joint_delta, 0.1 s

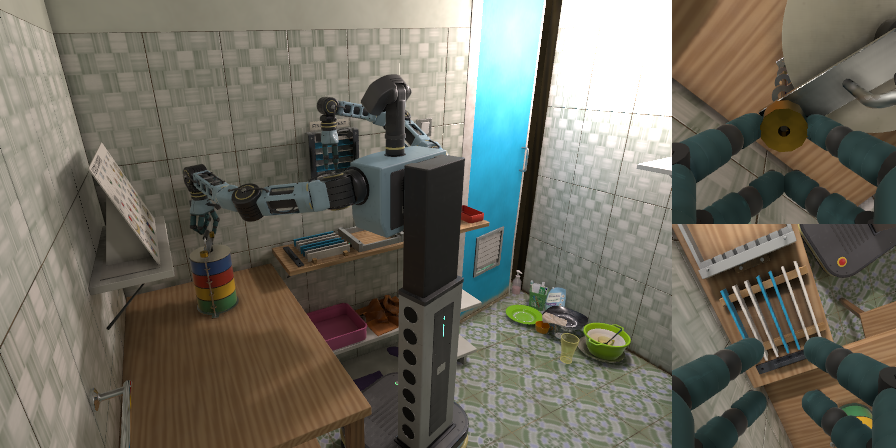R joints 118 19 -85 91 -63 103 113, 404 -20 450, 0 0 -100, -80 60 1, 22, tips 19 -19 131, 19 19 131, -19 19 131, -19 -19 131. L joints 76 45 -55 48 66 -101 -67, 580 453 256, 0 0 -100, -42 91 0, 20, tips 18 18 130, 19 -18 131, -19 -6 126, -19 7 126. Torso joints 756. Base. Camera -806 987 817, 71 -60 -37, -66 -75 -5

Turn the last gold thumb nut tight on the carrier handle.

R500501500501500500501501t500499500i500500500m500499500r500500500 L503499486517513499199484t500475487i500539475m500525483r500474483 B500500500
